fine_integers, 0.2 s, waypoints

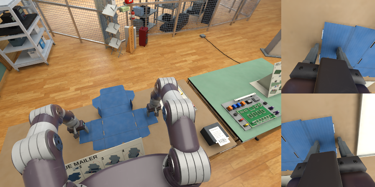R 498 -265 14, 0 5 -100, 0 -100 -5, 61. L 499 265 14, 0 -5 -100, 0 -100 5, 61. Base. Camera 13 -22 907, 61 -19 -77, -29 -96 0
49817,-26479,1383,-30946,22,-30,6129,49872,26465,1405,30895,17,-16,6124,0,0,0

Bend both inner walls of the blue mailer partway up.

50006,-25501,1092,-30790,17,-6,6015,50181,25453,1125,30795,-124,-56,6032,16,2,1
